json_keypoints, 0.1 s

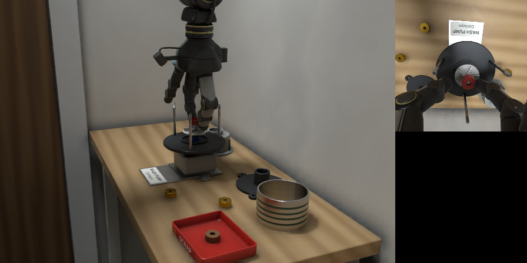R 626 -76 138, 1 4 -100, 26 97 4, 41, tips 0 -29 176, 30 124 158, 0 35 180, -30 124 158. Camera 50 -839 409, 57 76 -31, 80 -60 0
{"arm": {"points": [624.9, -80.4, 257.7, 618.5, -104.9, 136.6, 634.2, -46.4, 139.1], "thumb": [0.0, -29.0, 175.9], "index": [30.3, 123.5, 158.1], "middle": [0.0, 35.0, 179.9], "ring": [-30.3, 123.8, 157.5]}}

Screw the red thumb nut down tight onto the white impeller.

{"arm": {"points": [641.7, -82.9, 257.2, 636.7, -102.8, 136.3, 650.0, -54.0, 138.3], "thumb": [0.0, -29.2, 175.9], "index": [30.3, 124.6, 157.1], "middle": [0.0, 24.2, 177.4], "ring": [-30.3, 124.0, 157.2]}}
